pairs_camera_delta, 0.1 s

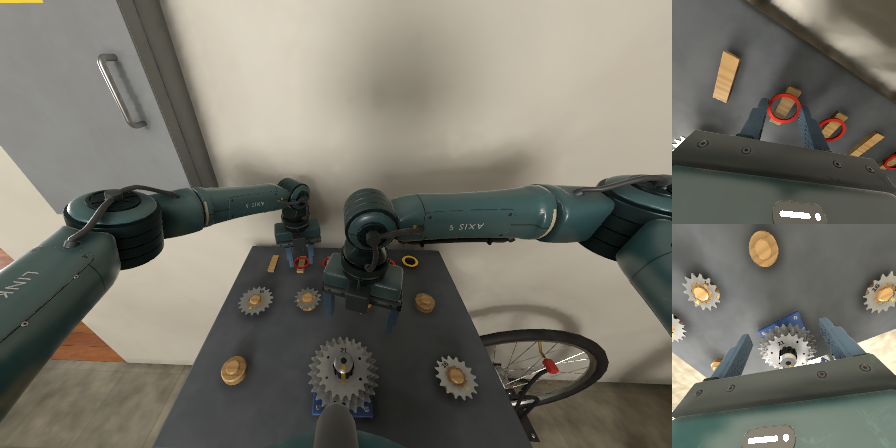R 40 164 411, 0 82 58, 95 17 -24, 94. L -97 101 650, 0 81 58, 97 -13 18, 43. Base. Head 0 35. Camera 479, 0 -81 -58

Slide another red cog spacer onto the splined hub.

R: position x=+23 y=-26 z=+43 rotation rx=+0.1 ry=+0.1 rz=-0.1 | L: position x=+1 y=-17 z=-14 grip=-14 | base forward=+0 left=+0 turn_left=+0.0 | head pan=-0.1 tilt=+0.0
